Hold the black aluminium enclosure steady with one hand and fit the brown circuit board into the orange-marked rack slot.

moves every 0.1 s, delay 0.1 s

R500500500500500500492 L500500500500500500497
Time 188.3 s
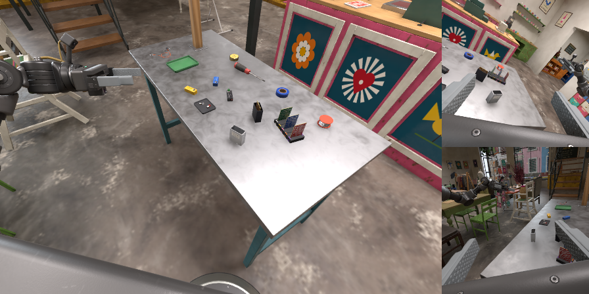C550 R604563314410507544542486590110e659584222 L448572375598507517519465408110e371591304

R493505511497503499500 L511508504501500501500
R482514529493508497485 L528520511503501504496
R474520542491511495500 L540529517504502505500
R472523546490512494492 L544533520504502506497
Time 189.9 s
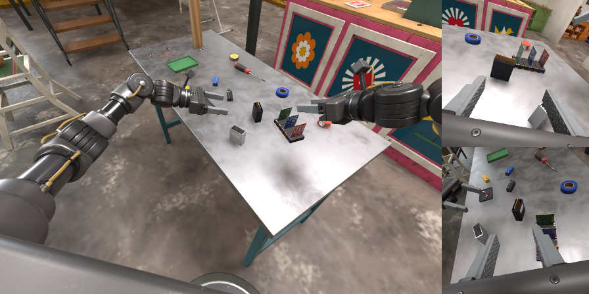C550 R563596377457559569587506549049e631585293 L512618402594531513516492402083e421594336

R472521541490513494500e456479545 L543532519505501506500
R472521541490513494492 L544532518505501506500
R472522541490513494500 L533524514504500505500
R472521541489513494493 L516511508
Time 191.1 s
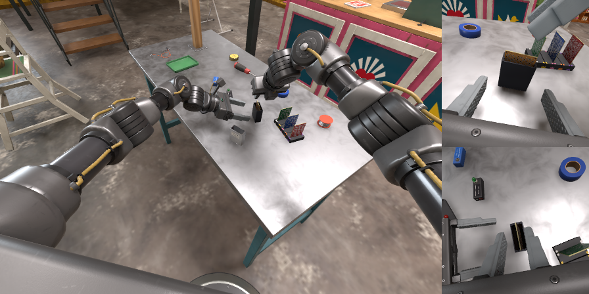C550 R540613411491582557599500515027e581566322 L529631410592538514515500401079e446586343

R499500500
L498500500
hold
hold
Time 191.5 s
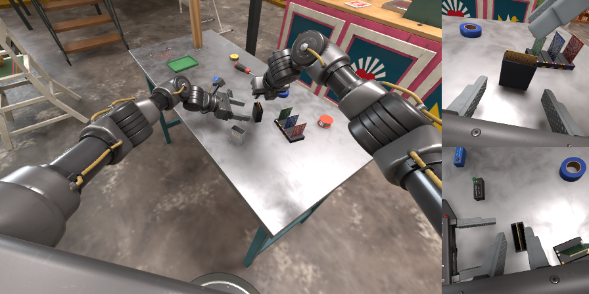C550 R541614411492582557599500515027e582566322 L529631410592537514515500401079e445586342

R500500500 L500500500
hold
hold
R500507500500500500497 L508502501500500500497
R500514500 L516505502500500500494e523492502
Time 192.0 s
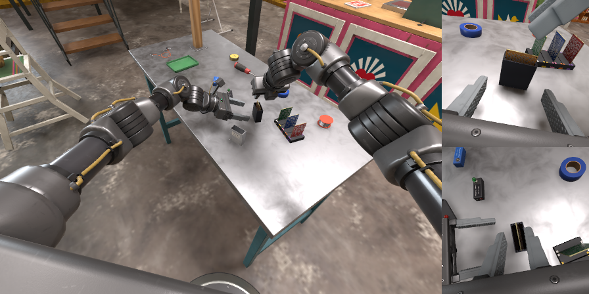C550 R541614411492582557599500514027e582566322 L530631410592537514515500401079e448586343

R501518500 L521506503e530490500
R501517501500500500494 L521507504500500500491e533491498
R500518501 L521507504e539493495
R499516500 L518507503
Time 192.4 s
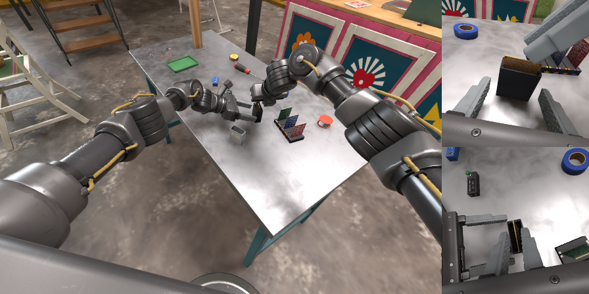C550 R541622411492582556599500514018e581570321 L538635411592537513514500401070e461582342

R500510500 L512503502
hold
hold
L499500500500500500460
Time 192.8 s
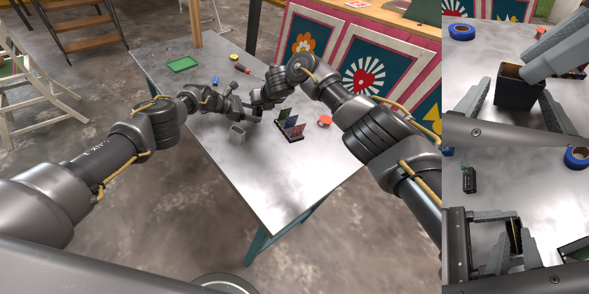C550 R541625411492582556599500514018e581572321 L541635412592537513514500401070e467582341

L500500500500500500460
L501500500500500500460
L501500500500500500460
L500500500500500500460
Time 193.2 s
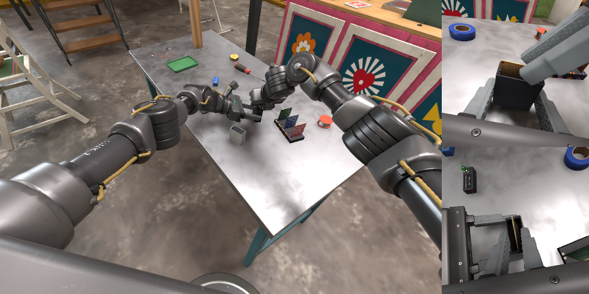C550 R541625411492582556599500514018e582572321 L541635412592537513514500401055e467582341

L500500500500500500490
L500500500500500500490
L500500500500500500490
hold
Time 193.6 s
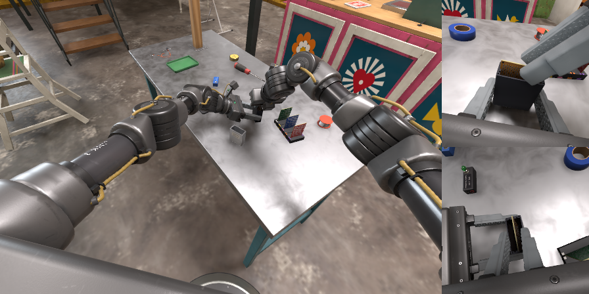C550 R541625411492582556599500514018e582572321 L541635412592537513514500401054e467582340

hold
hold
hold
hold
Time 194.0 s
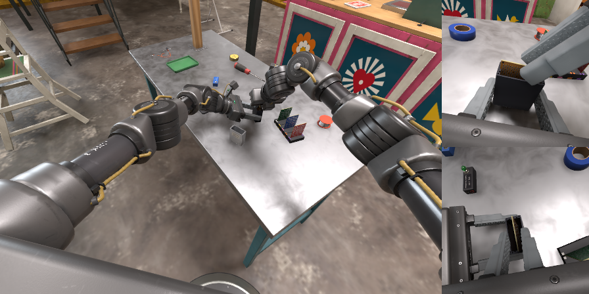C550 R541625411492582556599500514018e582572321 L541635412592537513514500401054e467582340

hold
L501500499
hold
hold
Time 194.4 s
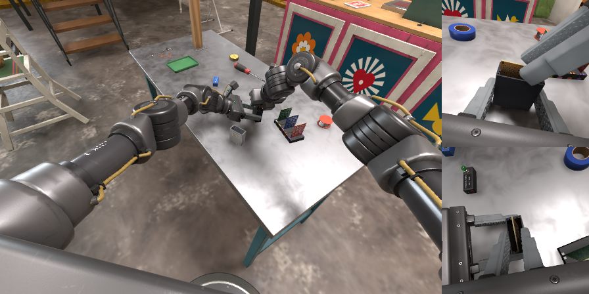C550 R541625411492582556599500514018e582572321 L542635412592537513514500401054e467582340

hold
R500500500500500500482
hold
hold
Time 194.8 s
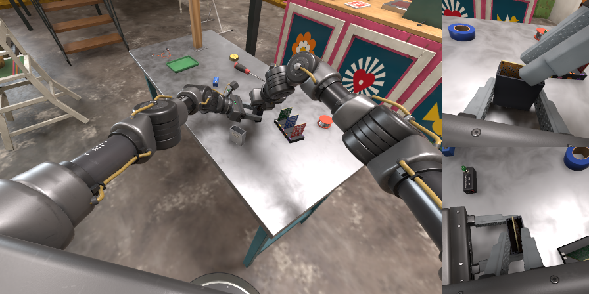C550 R541625412492582556599500514008e582572321 L542635412592537513514500401054e467582340

hold
hold
hold
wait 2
R499488499
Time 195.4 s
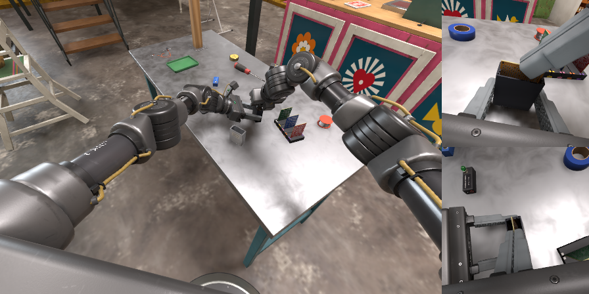C550 R541625412492582557599500514001e582572321 L542635412592537513514500401054e467582340

R499477499
R499469500
R500469500
R501469500500501500500
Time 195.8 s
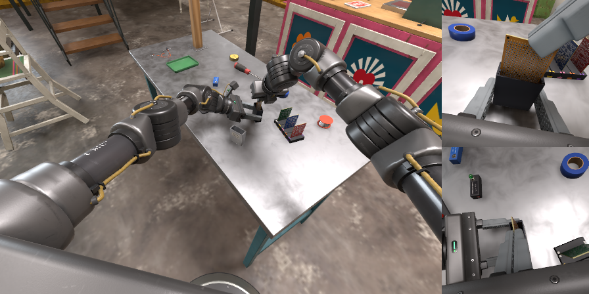C550 R541614411492582557599500514001e581566322 L542635412592537513514500401054e467582341

R502470499500503500500
R506475495500509500500
R511481492500514500500
R514488490500518500500
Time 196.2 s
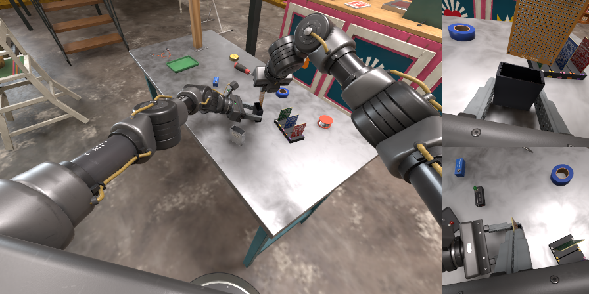C550 R543604410498582557600500503001e581560323 L542635412592537513514500401054e467582340

R515494489500519500500
R513499489500519500500
R512501489500519500500e493489501
R512501488500519500500e495471502
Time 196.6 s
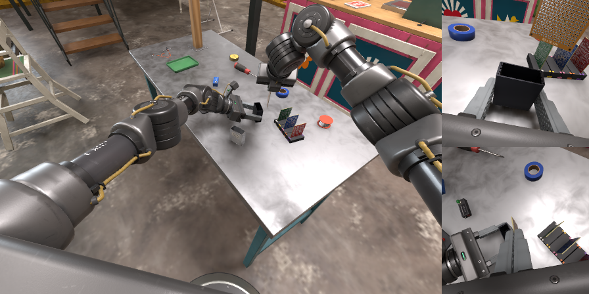C550 R549602405513582556597501476001e579558323 L542635412592537513514500401054e467582341

R514500488499519499500e493460501 L500500500e503499500
R516500488499520500500e489461501
R515500488499520500500e484465499
R514501487499520500500e481472498
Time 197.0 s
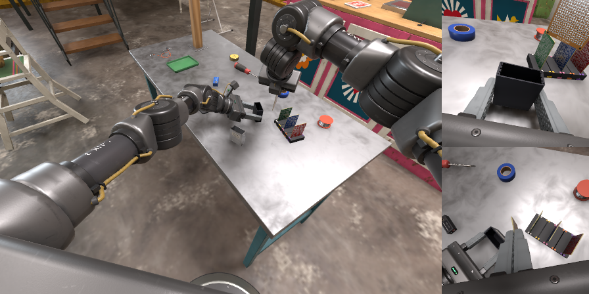C550 R554603400528582550587500451001e576543323 L542635412592537513514500401054e468582340

R513499487500520500500e480476498
R513500487500519500500e481481498
R514500487499519500500e478484498
R513500487499519500500e478488497
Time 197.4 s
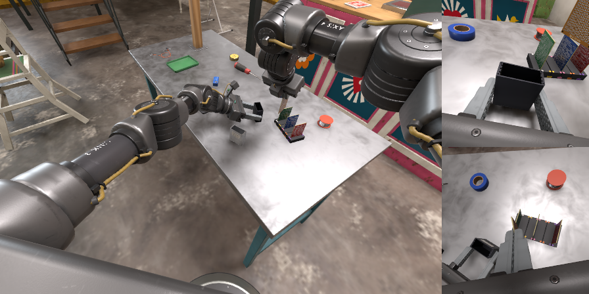C550 R560603395541582540570500429001e568534322 L542635412592537513514500401054e468582340

R513499487500519500500e479490498
R513501486500519500500e479493498
R513500486500519500500e478495498
R511501487500519500500e478500498
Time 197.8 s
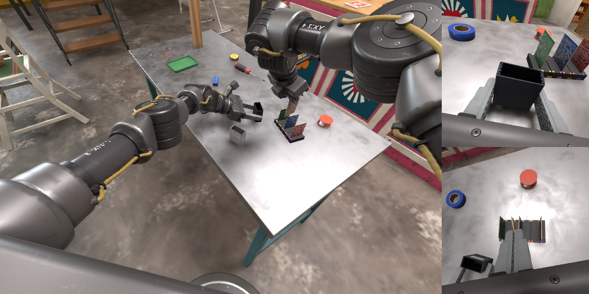C550 R566603390550582528548500412001e560530321 L542635412592537513514500401054e468582341

R510501489500517500500e481503499
R506502492499510500500e488503500
hold
hold
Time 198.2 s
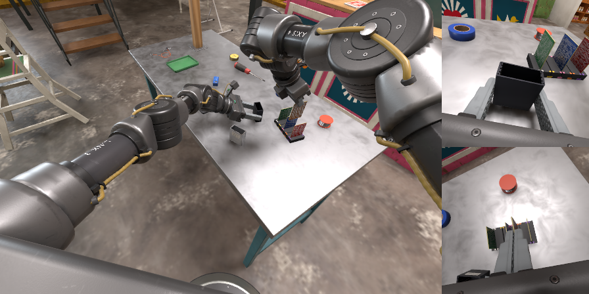C550 R568603387554582519534500406001e555532320 L542635412592537513514500401054e468582340

R500500500500500499500
hold
R500500500
R504505501
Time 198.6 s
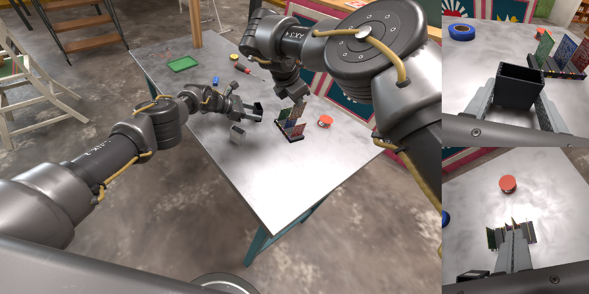C550 R568603387554582519534500406001e555532320 L542635412592537513514500401054e468582340

R510514503500500501500
R512523504500501502500
R509527504499501503500
R504527502499500504500
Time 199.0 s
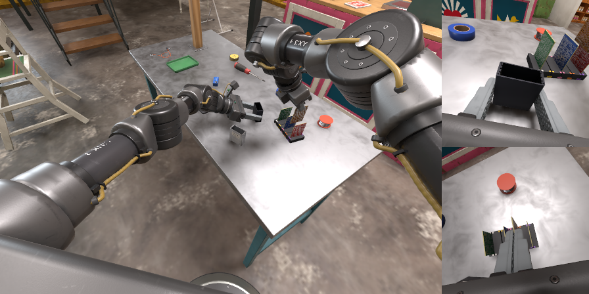C550 R572611388553583518533500405001e557538322 L542635412592537513514500401054e467582340

R501523501
R501517500500500502500
R500512500
R500506501
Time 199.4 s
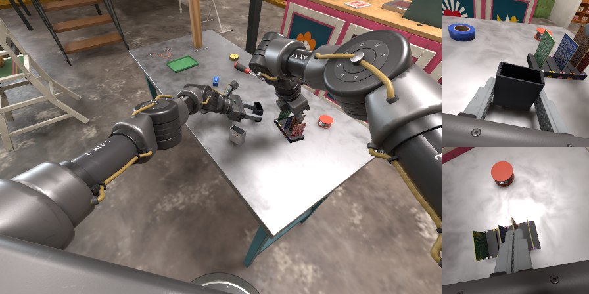C550 R573619388550585517533500406001e559542323 L542635412592537513514500401054e468582340

R500502500
hold
hold
hold
R500500500
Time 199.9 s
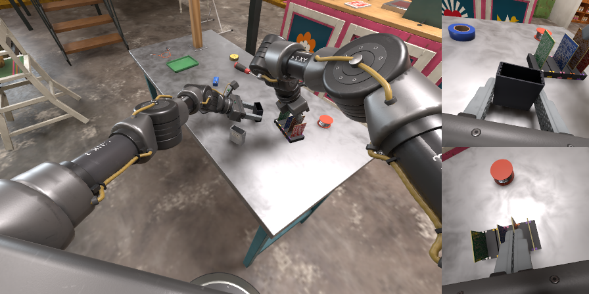C550 R573620388550585518533500406001e559542323 L542635412592537513514500401054e468582340

R499501499
R499502499
R500503499
R500504500500500499500
R499505500500500498500
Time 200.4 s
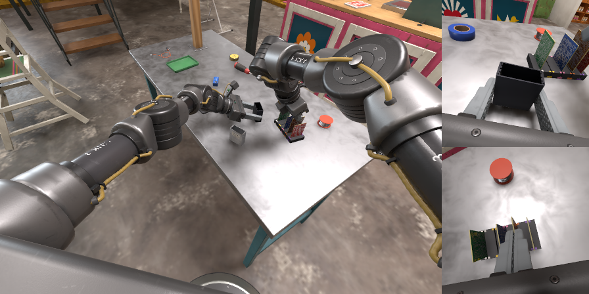C550 R573621388550585518533500406001e559543323 L542635412592537513514500401054e468582340

R498505499501500498500
R498505499501500498500
R499505499501500498500
R499505500501500498500
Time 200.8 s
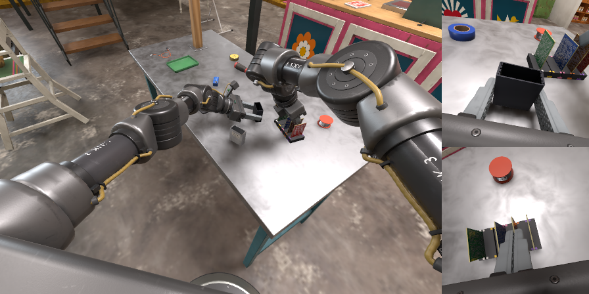C550 R572623388553583519533500406001e557545323 L542635412592537513514500401054e468582340

hold
R500502500500500499500
hold
hold
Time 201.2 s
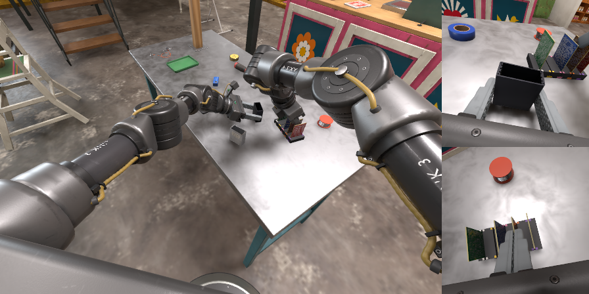C550 R572623388554582519533500406001e556546323 L542635412592537513514500401054e468582341

R500502500500500500514
hold
hold
hold
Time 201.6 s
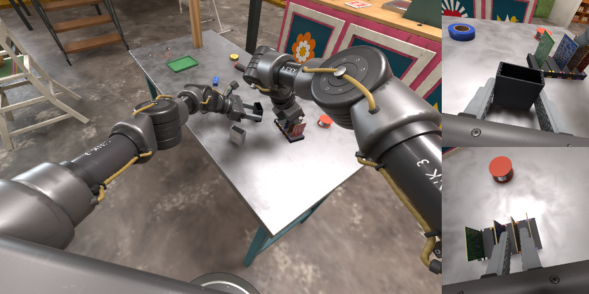C550 R572624388554582519533500406014e556546323 L542635412592537513514500401054e468582340

R500498500 L500500500500500500525
R500490499
R500480499 L498500499
R501472498500498500500 L488496498e468501508
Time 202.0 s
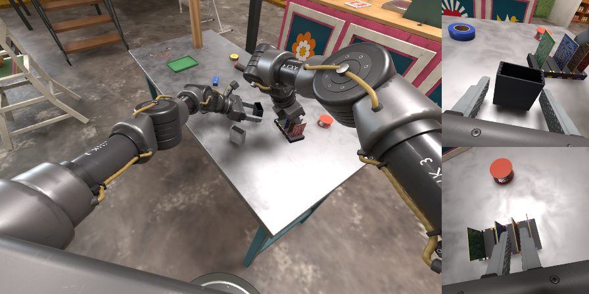C550 R572620388554582519533500406014e557543322 L542635412592537513514500401079e467582340

R502469495500496500523 L476491496e443506510
R503467490500492500500e526457495 L466486496
R503466485499488500540e531448489 L466482495
R506466481499486500540e534448485 L470473495
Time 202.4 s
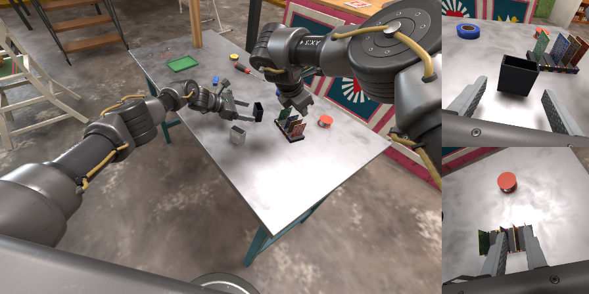C550 R573607384552582525543500410038e567526320 L531631410592537513515500401079e444585343

R507469481500486501539 L475465495
R505480488500491501500 L484475497
R502492495 L494490499
hold
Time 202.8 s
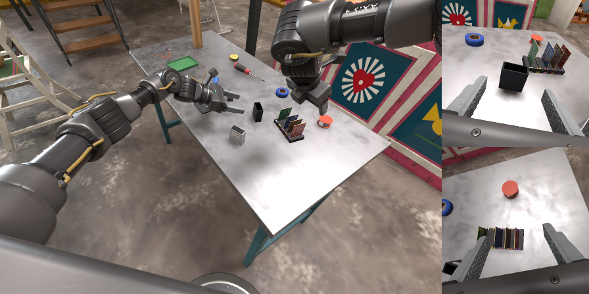C550 R574598379548582532555501416077e576515317 L523621410592537513514500401079e432584344

R500501502
R500501500500500500500
hold
R500499499
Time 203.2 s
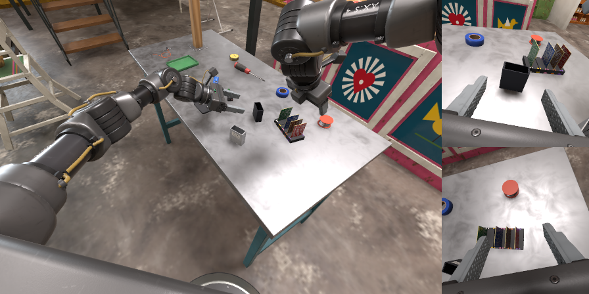C550 R574598379548582532555500416077e576515316 L523621409592537513514500401079e432583343

hold
R500500501 L500501500
R501500501
hold
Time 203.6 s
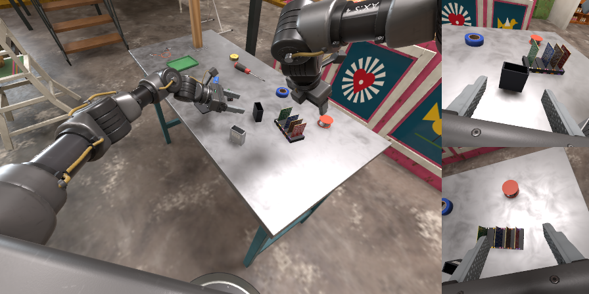C550 R574598379548582532555500416077e576515316 L523621409592537513514500401079e432584343

hold
R500500500
hold
hold
hold
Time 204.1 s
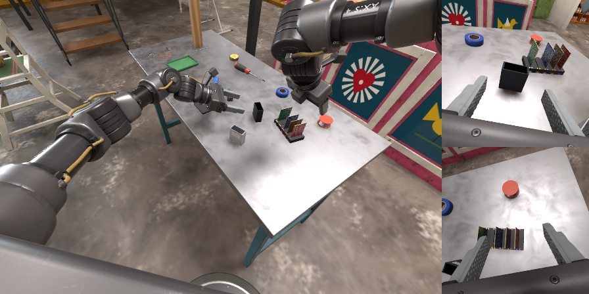C550 R575598379548582532555500416077e576515316 L523621409592537513514500401079e432584343

hold
hold
hold
hold
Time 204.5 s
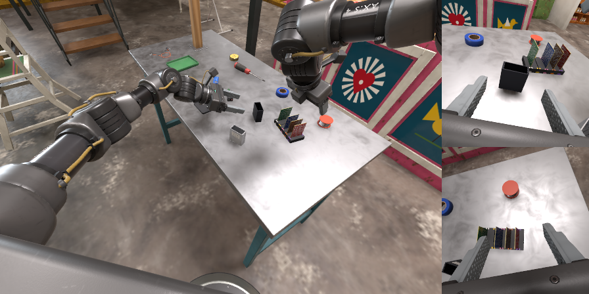C550 R574598380548582532555500416077e576515316 L523621409592537513514500401079e432584343

hold
hold
hold
hold
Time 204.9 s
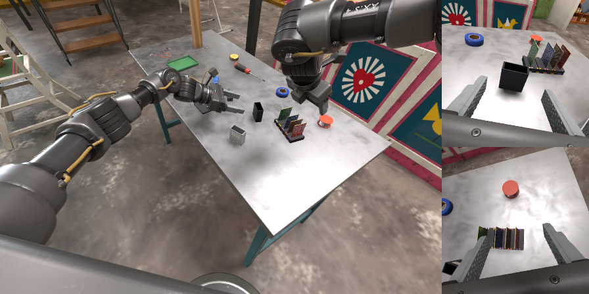C550 R574598379548582532555500416077e576515316 L523621409592537513514500401079e432584343

done
